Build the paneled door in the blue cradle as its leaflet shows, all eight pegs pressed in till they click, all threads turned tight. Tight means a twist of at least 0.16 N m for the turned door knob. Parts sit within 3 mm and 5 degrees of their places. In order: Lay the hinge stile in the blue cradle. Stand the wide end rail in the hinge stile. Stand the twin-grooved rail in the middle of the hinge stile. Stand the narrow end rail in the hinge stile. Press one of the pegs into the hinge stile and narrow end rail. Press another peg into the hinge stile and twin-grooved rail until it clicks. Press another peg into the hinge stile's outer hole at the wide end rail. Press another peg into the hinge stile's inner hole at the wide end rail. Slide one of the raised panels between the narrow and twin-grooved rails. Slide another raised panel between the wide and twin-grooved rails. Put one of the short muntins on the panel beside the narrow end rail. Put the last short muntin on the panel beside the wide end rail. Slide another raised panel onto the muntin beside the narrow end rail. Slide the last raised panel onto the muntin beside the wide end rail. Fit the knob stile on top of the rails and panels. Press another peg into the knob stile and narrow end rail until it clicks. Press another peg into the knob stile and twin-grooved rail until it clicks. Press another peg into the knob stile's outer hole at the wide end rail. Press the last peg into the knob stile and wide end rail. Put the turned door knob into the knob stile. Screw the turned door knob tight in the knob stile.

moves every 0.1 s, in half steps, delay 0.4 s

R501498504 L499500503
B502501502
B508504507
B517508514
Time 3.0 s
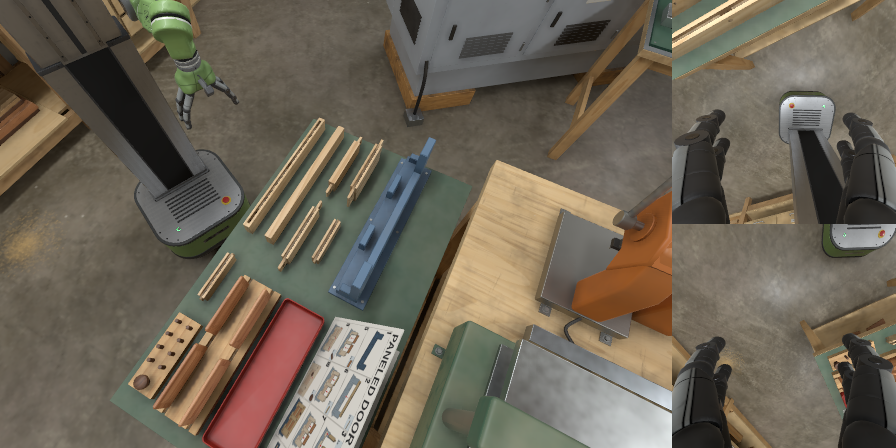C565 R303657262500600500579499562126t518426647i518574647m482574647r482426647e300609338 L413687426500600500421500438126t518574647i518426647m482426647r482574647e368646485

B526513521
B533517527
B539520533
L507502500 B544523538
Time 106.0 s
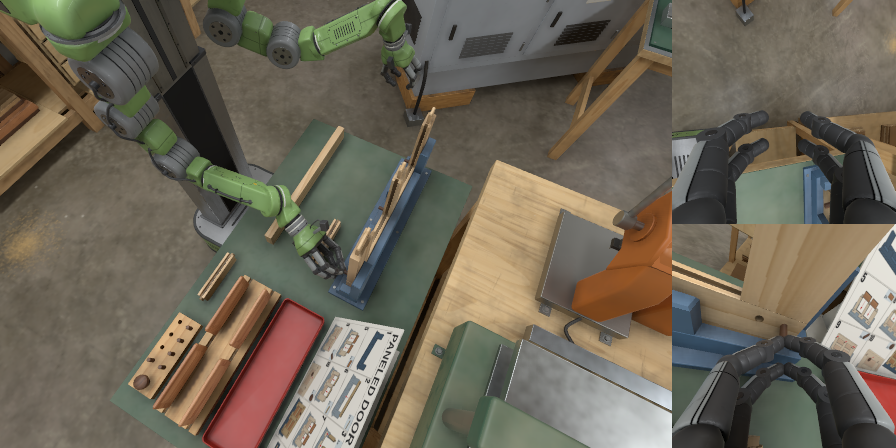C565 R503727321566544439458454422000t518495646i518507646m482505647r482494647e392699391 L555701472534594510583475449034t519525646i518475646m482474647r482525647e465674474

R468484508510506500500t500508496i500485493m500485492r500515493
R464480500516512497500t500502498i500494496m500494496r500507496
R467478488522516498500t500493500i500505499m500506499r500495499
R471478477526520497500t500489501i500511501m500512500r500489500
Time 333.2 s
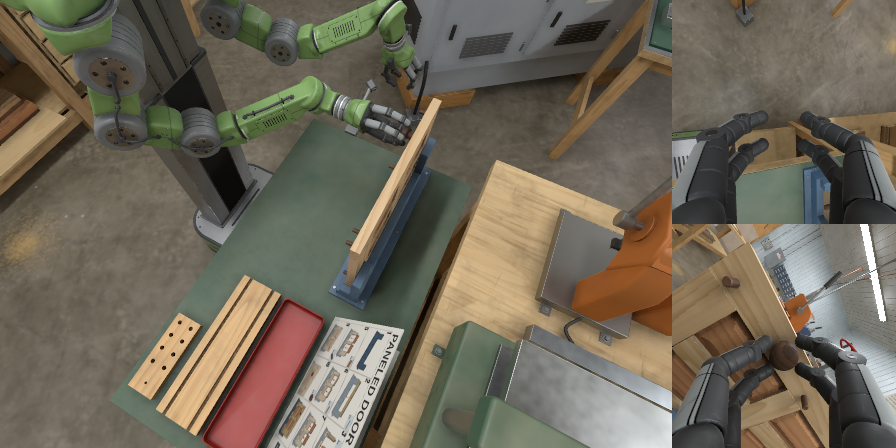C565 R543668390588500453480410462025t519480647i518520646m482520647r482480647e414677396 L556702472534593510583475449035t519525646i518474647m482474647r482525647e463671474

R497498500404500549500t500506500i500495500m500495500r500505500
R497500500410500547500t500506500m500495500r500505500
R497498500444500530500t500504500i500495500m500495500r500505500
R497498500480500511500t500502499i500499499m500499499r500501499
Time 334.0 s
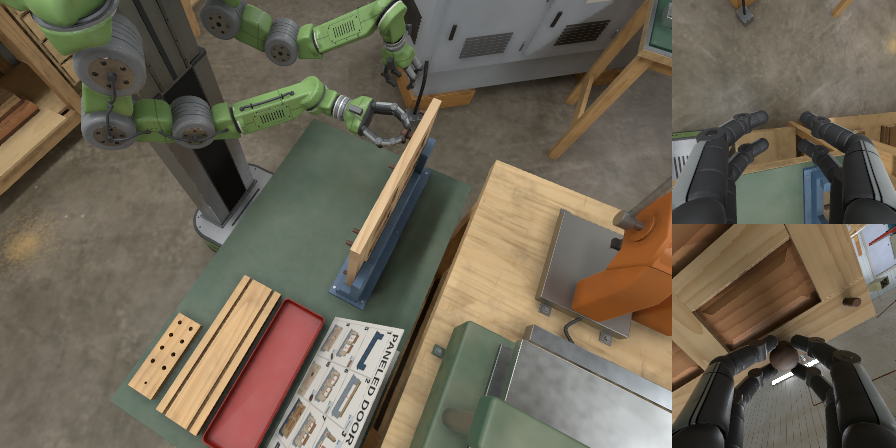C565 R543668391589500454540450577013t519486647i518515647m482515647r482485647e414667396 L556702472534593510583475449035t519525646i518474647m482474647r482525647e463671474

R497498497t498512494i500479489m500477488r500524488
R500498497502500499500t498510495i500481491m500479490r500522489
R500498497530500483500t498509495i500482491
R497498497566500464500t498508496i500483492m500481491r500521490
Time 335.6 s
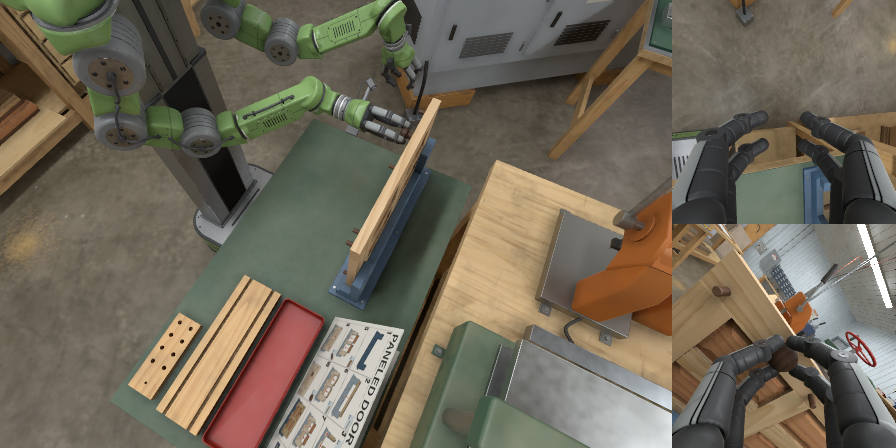C565 R543668390588500453471422445002t520493644i518510644m482512645r482487646e414677396 L556701472534593510583475449035t519525646i518474647m482474647r482525647e463671474

R497498500593500450500
R497498500592500451500
R497498500592500451500
R497498500592500451500
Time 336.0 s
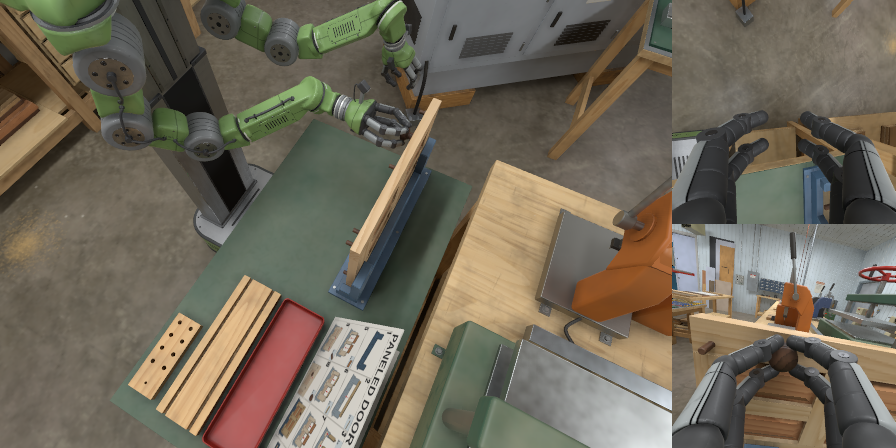C565 R543668390588500453454488412002t520493644i518511645m482513645r482487646e415681396 L556702472534593510583475449035t519525646i518474647m482474647r482525647e463671474

R497498500592500451500
R497498500593500450500
R497496500593500450500
R497496500593500450500
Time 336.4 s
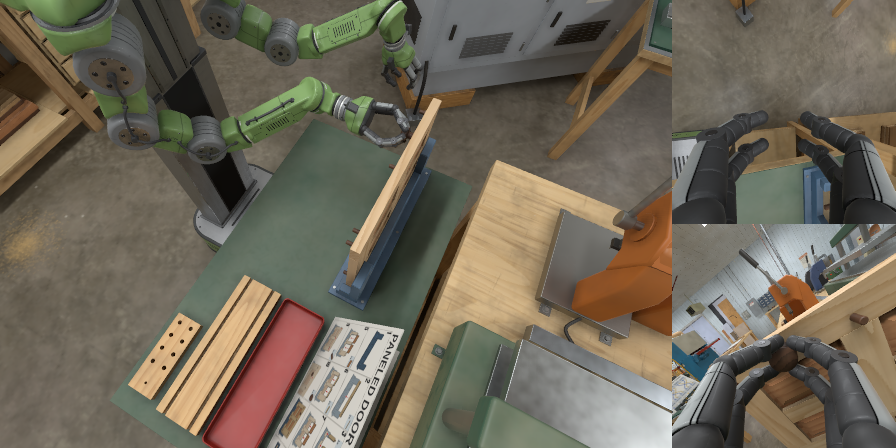C565 R543668390589500454460553425002t520493644i518511645m482513645r482487646e416685396 L556702472534593510583475449035t519525646i518474647m482474647r482525647e463671474

R497498500592500451500
R497498500592500451500
R497496500592500451500
R497496500593500450500
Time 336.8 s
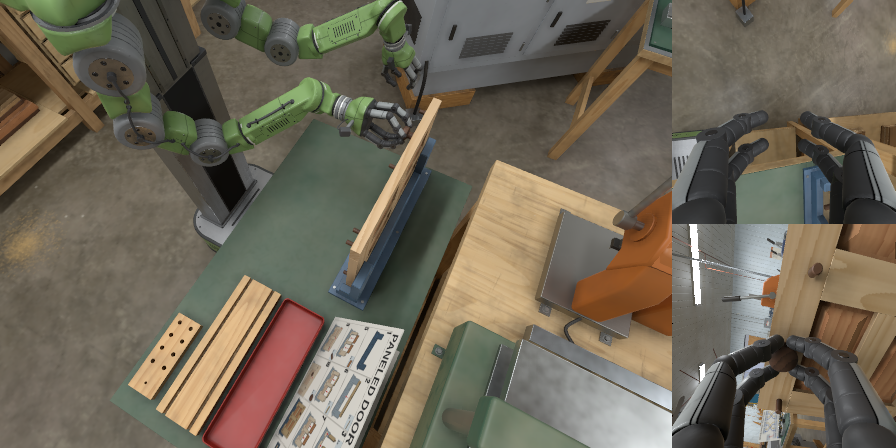C565 R543668390589500454489597480002t520493644i518511645m482513645r482487646e416687396 L556702472534593510583475449035t519525646i518474647m482474647r482525647e463671474

R497496500593500450500
R496496498592500451500
R496496498577500461500
R496498498554500472500
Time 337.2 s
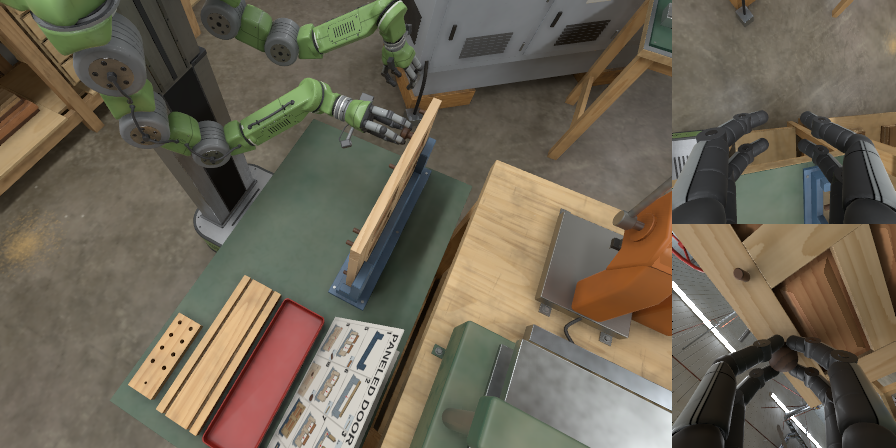C565 R543668390589500454528580553002t520493644i518511645m482513645r482487646e417690397 L556702472534593510583475449035t519525646i518474647m482474647r482525647e463671474

R496498498542500476500
R497498500541500477500
R497498500542500479500
R496498498542500479500
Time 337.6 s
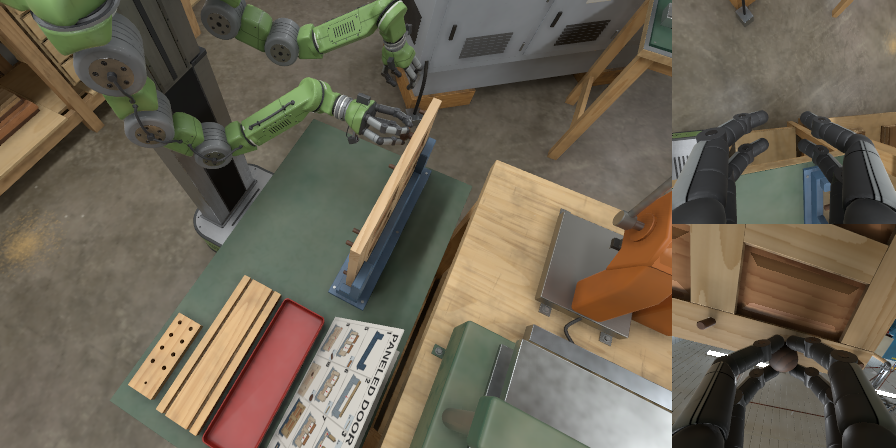C565 R543668390589500454545525586002t520493644i518511645m482513645r482487646e417691397 L556702472534593510583475449035t519525646i518474647m482474647r482525647e463671474

R496498498541500477500
R496498498539500479500
R496498498539500479500
R496498498541500477500
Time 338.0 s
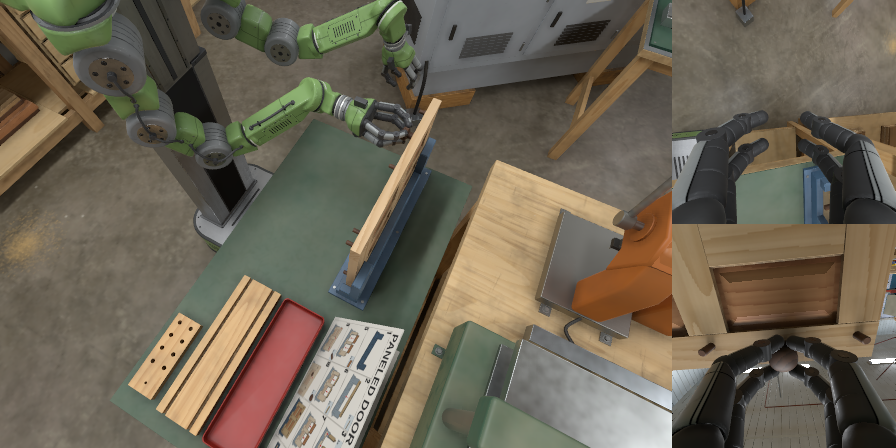C565 R543668390589500454546490588002t520493644i518511645m482513645r482487646e418692397 L556702472534593510583475449035t519525646i518474647m482474647r482525647e463671474

R496498498541500477500
R497498500539500479500
R497498500527500486500
Ri500488494m500484493
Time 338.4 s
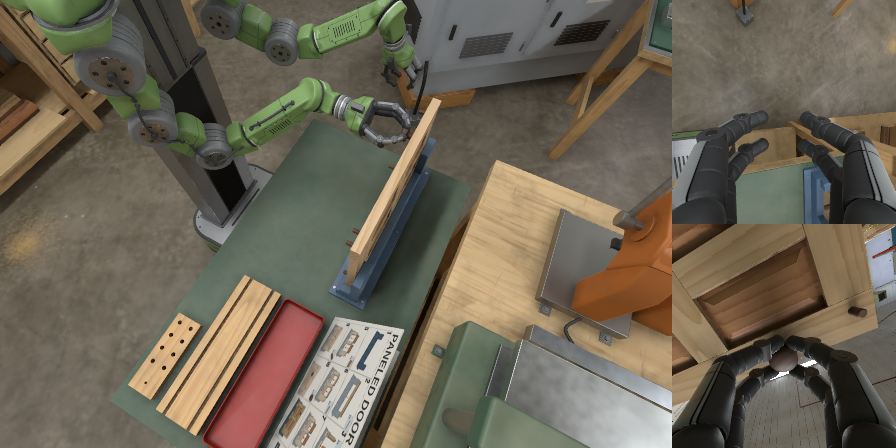C565 R543668390589500453542457580002t520493644i518511645m482513645r482487646e418692397 L556702472534593510583475449035t519525646i518474647m482474647r482525647e463671474

hold
hold
Rm500485493
R496498498502500499500t499500499i500495498m500492497r500507497
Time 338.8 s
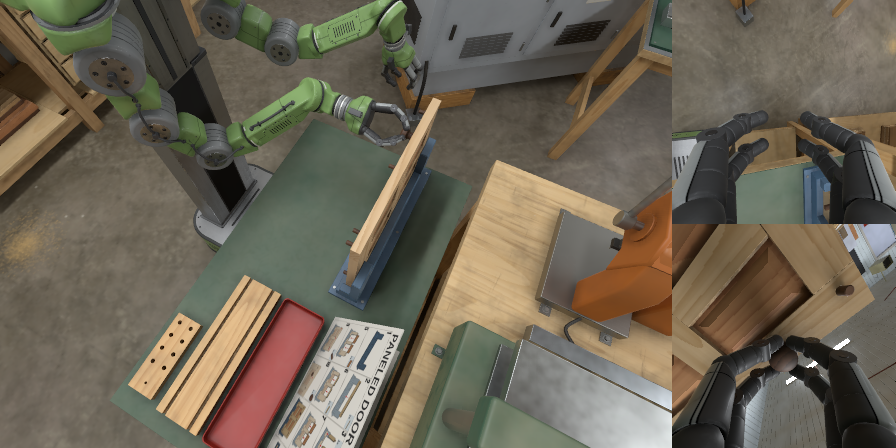C565 R543668391588500453536436568002t520492644i518510645m482513645r482488645e418693397 L556702472534593510583475449035t519525646i518474647m482474647r482525647e463671474

Rt499492501i500505501m500502500r500497500
Rt499489502i500510502m500507501r500492501
Rt499489502i500511502m500508501r500492501
Rt499492502i500509502m500507501r500493501
Rt499497501i500503501m500503501r500498501
Rt500501500
Ri500498500m500499500r500501500
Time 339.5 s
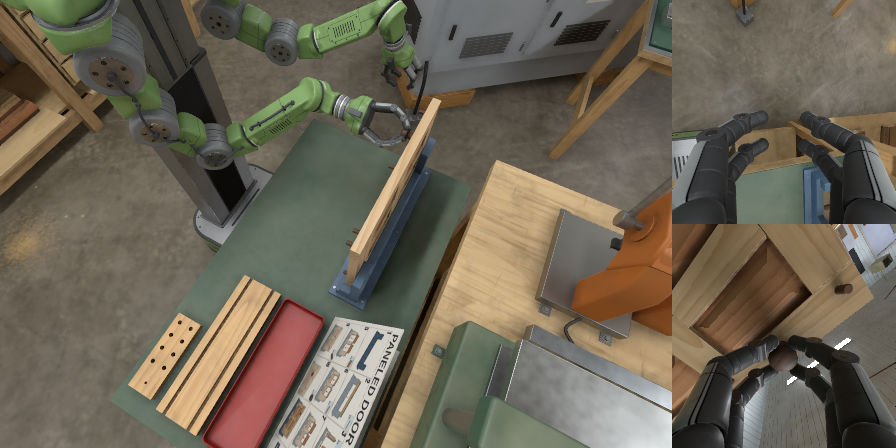C565 R543668391588500453535435567013t519485645i518514645m482515646r482485646e418693397 L556702472534593510583475449035t519525646i518474647m482474647r482525647e463671474

hold
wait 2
R497500500493500503500
R497500500459500523500
R497498500423500542500
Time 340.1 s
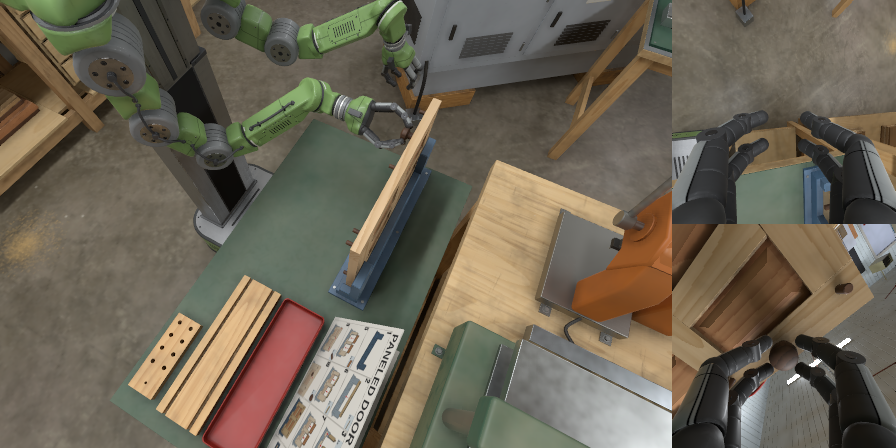C565 R543668390588500453535435567025t519480646i518521647m482521647r482479647e418693397 L556702472534593510583475449035t519525646i518474647m482474647r482525647e463671474

R497498500404500549500
R496498498402500551500
R496498498402500551500
R497498500401500552500
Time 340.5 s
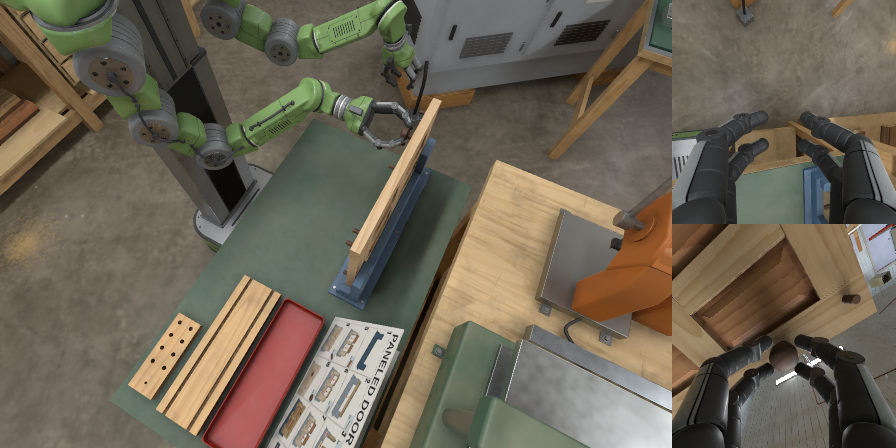C565 R543668390589500453541454578024t519480646i518520647m482520647r482480647e418692397 L556702472534593510583475449035t519525646i518474647m482474647r482525647e463671474

R497498500401500552500
R497500500402500551500
R497500500401500552500
R497498500399502550500t500502500i500496500m500497500r500503500
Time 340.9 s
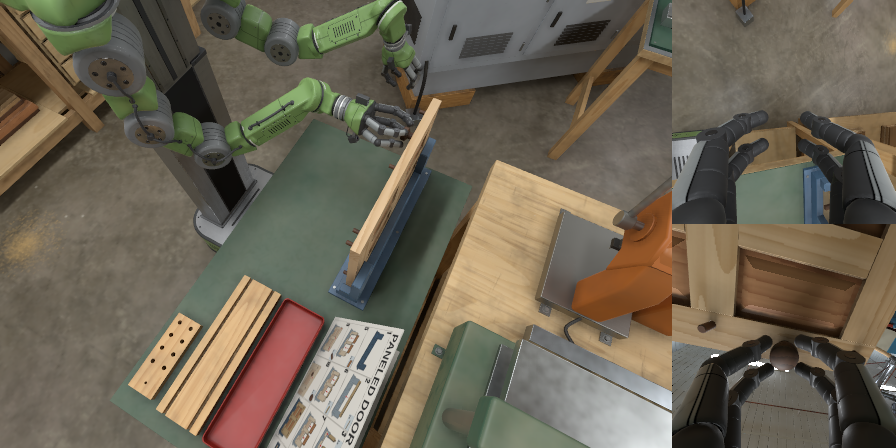C565 R543668390589500454543534583024t519480646i518520647m482520647r482480647e417691397 L556702472534593510583475449035t519525646i518474647m482474647r482525647e463671474

R497498500399500550500t500505500i500494500m500495500r500506500
R497498500408500549500i500494500m500495500
R497498497443500531500t500505500i500496500m500495500r500505500
R496498498478500510500t500505498i500490496m500491497r500509497
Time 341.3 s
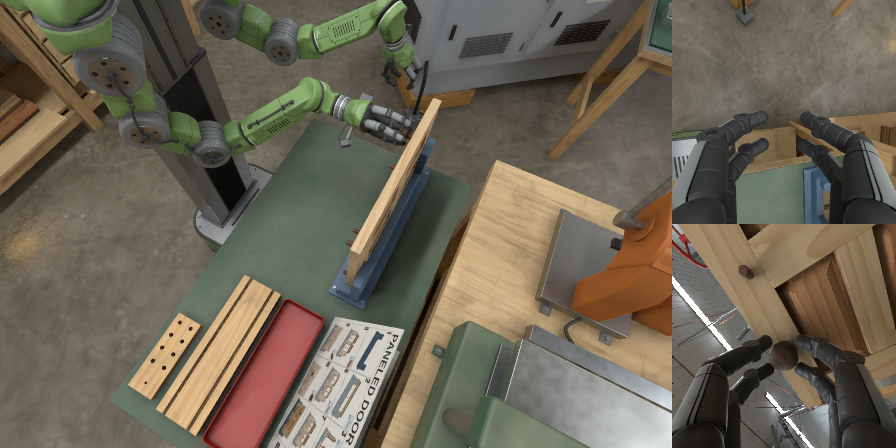C565 R543668391589500454517593534024t519480646i518520647m482520647r482480647e417690397 L556702472534593510583475449035t519525646i518474647m482474647r482525647e463671474

Rt500516492i500474486m500476487r500525487
R497498500t500517491i500472484m500473485r500527485
Rt499513493i500477488m500479489r500522488
Rr500521489
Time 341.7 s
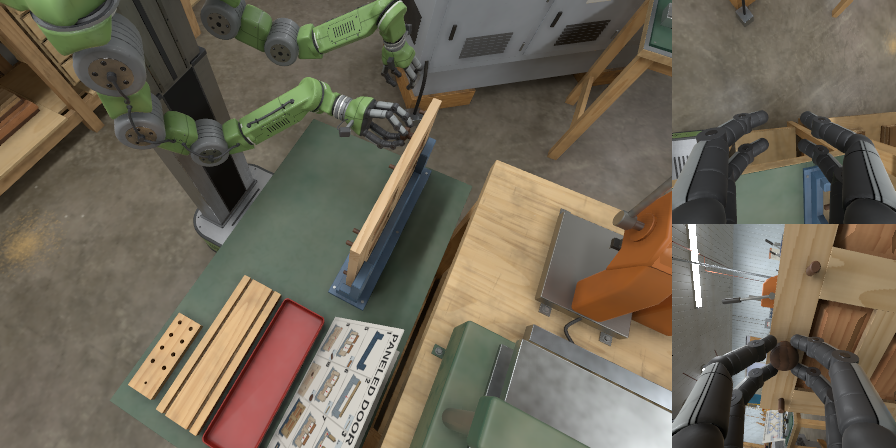C565 R543668390589500454490598481013t519486646i518515647m482515647r482485647e416688396 L556702472534593510583475449035t519525646i518474647m482474647r482525647e463671474

R499496498m500480490r500522489
R499496498507500497500t499512494i500477488
R499496498526500487500
R497496500539500479500t499514493i500475487m500477488r500524487
R497498500545500476500t499516492i500473485m500474486r500526485
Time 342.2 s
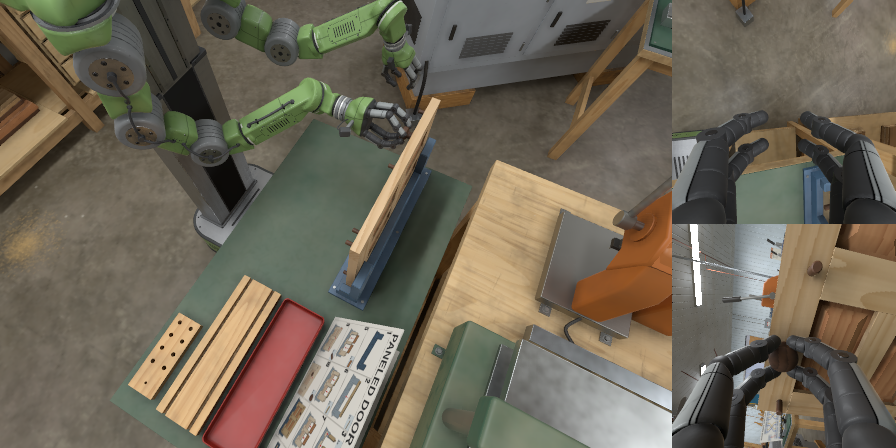C565 R543668390589500454490598481005t519490644i518511645m482510644r482489645e416688396 L556702472534593510583475449035t519525646i518474647m482474647r482525647e463671474

R497498500547500475500t499519490i500470482m500471483r500529482
R497498500547500475500m500470482r500530481
R497498500547500475500m500471483r500529483
R497498500494500502500
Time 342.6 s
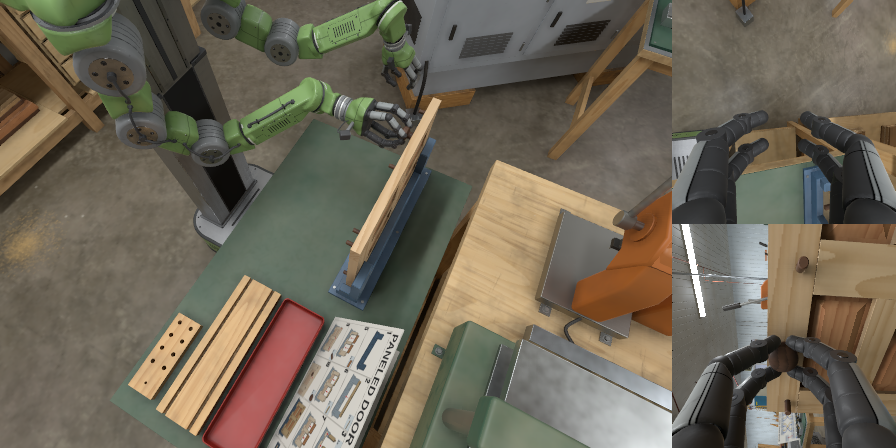C565 R543668390589500454498600497005t519489644i518510645m482510644r482490645e417688396 L556702472534593510583475449035t519525646i518474647m482474647r482525647e463671474

hold
Rt498517491i500471482m500471483r500531482
hold
hold
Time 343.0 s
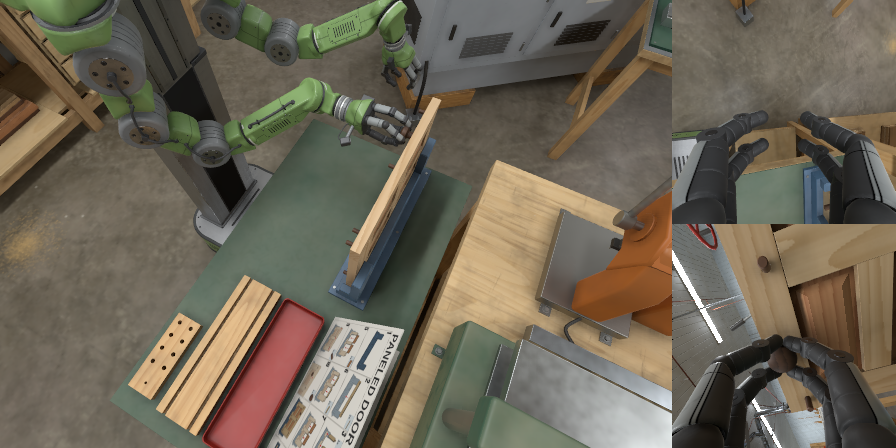C565 R543668390589500454515595528000t520492643i518506644m482509644r482491644e417689397 L556702472534593510583475449035t519525646i518474647m482474647r482525647e463671474

Rt498516491i500471482
Rt498509494i500479488m500479488r500524487
Rt499496500i500498498m500497498r500505497
Rt499485503i500513502m500512502r500490501
Rt499483504i500516503m500515503r500487502
Rt498483504i500518503m500516503r500485503
Rt498494501i500513501m500510501
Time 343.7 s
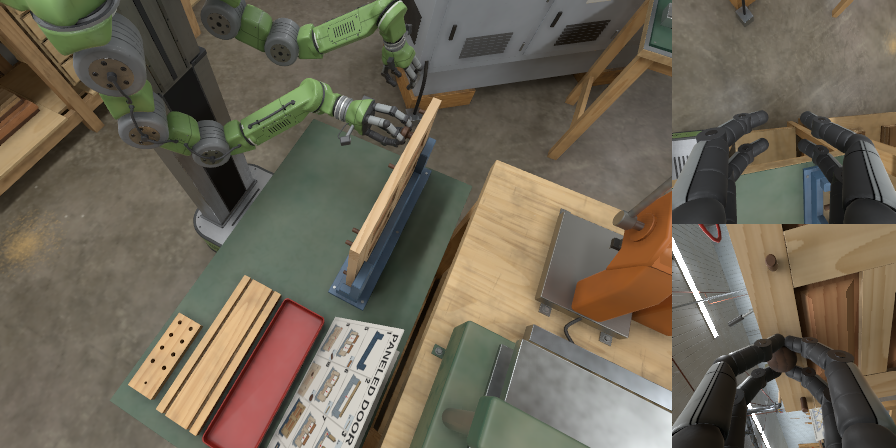C565 R543668390589500454509598518000t521494643i518507644m482508644r482490645e417689396 L556702472534593510583475449035t519525646i518474647m482474647r482525647e463671474

Rt498500500i500503500m500502500r500498500
Ri500498500r500501500
Rm500497500r500502500
hold
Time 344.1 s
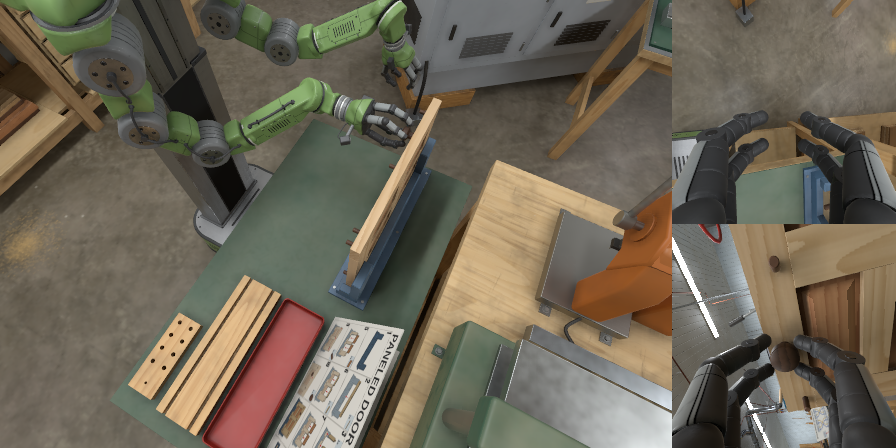C565 R543668390589500454510598518029t520477647i518521647m482522647r482478646e417689397 L556701472534593510583475449035t519525646i518474647m482474647r482525647e463671474

hold
hold
R491498502
R484498505
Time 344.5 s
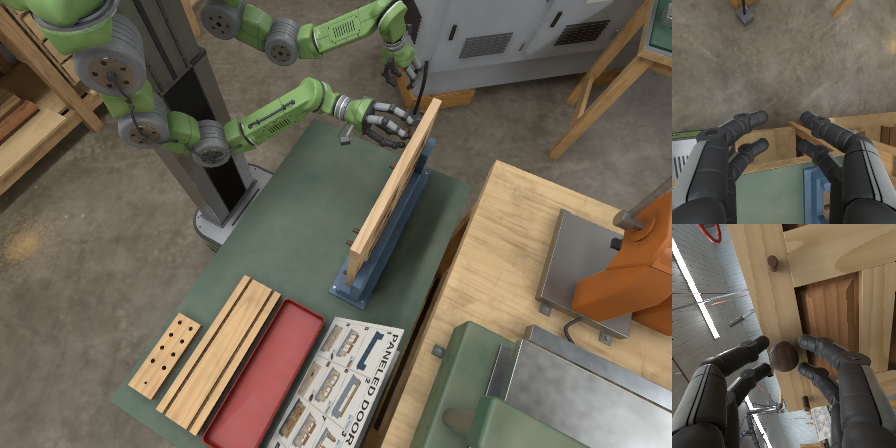C565 R543668390589500454510598518031t518477647i518524647m482524647r482476647e417689397 L556702472534593510583475449035t519525646i518474647m482474647r482525647e463671474

R472498513
R459498520
R443500528
R430500534
R426498536
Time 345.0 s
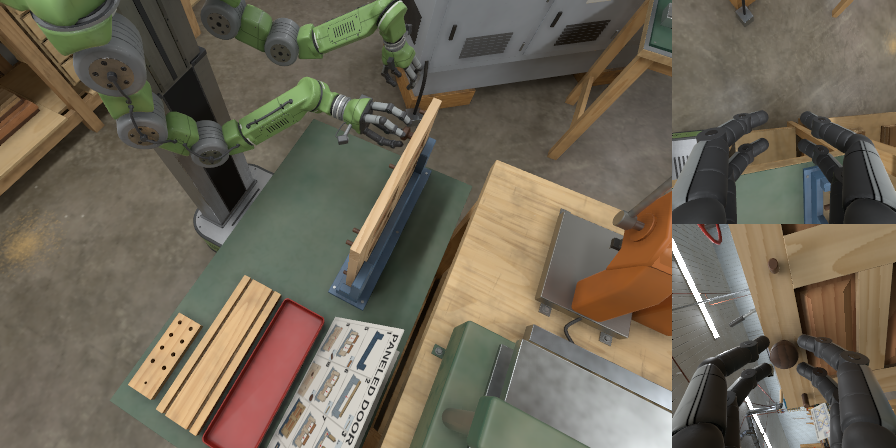C565 R542668391589500454510598518031t518477647i518523647m482523647r482477647e416689396 L556702472534593510583475449035t519525646i518474647m482474647r482525647e463671474

R431498532
R448498524
R465500518
R482500509
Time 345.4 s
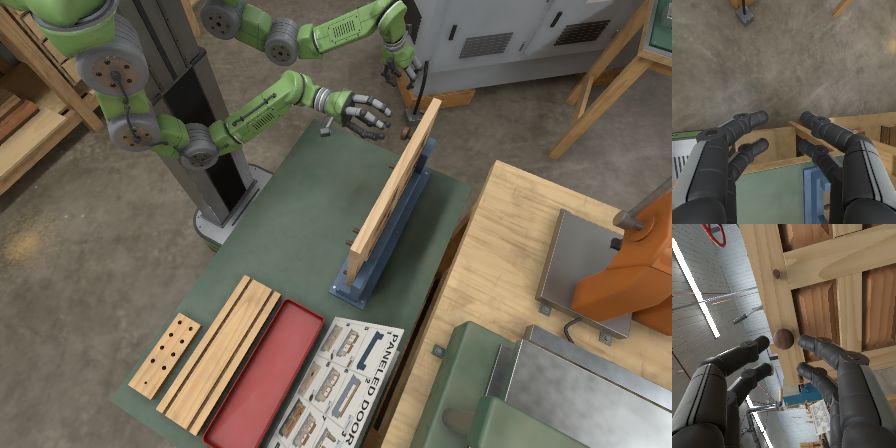C565 R531668397589500454509598518031t518477647i518523647m482523647r482477647e408691395 L556702472534593510583475449035t519525646i518474647m482474647r482525647e463671474

hold
hold
R497498500
hold
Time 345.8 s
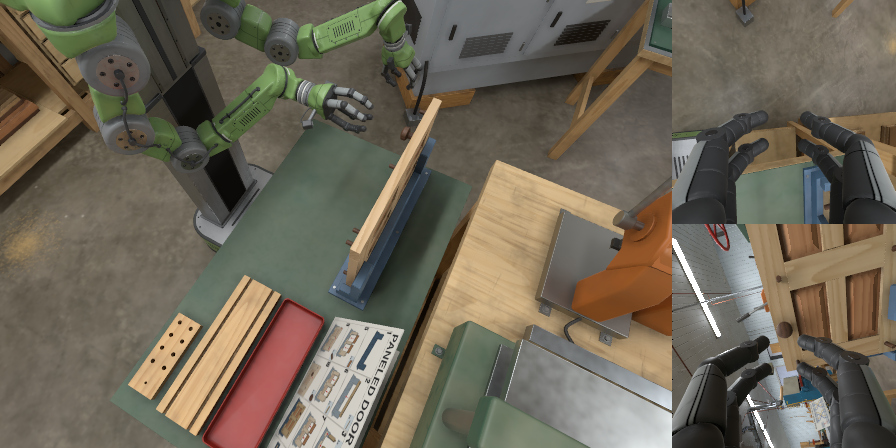C565 R520668403589500454510598519031t518477647i518523647m482523647r482477647e401691393 L556701472534593510583475449035t519525646i518474647m482474647r482525647e463671474

hold
hold
hold
hold
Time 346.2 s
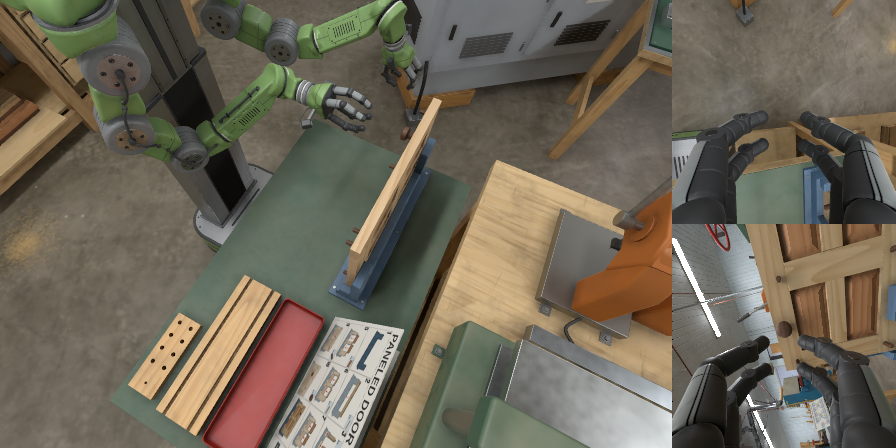C565 R519668403589500454510598518031t518477647i518523647m482523647r482477647e401691393 L556702472534593510583475449035t519525646i518474647m482474647r482525647e463671474

hold
hold
hold
hold
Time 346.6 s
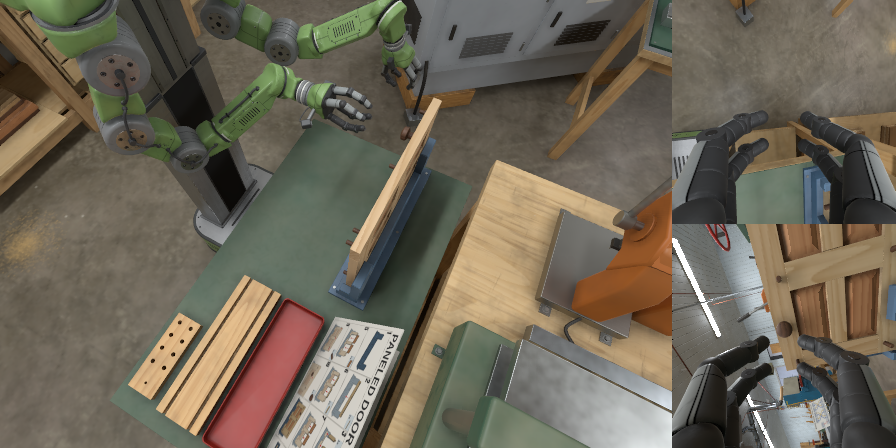C565 R519668403589500454510598518031t518477647i518523647m482523647r482477647e401691393 L556702472534593510583475449035t519525646i518474647m482474647r482525647e463671474

done
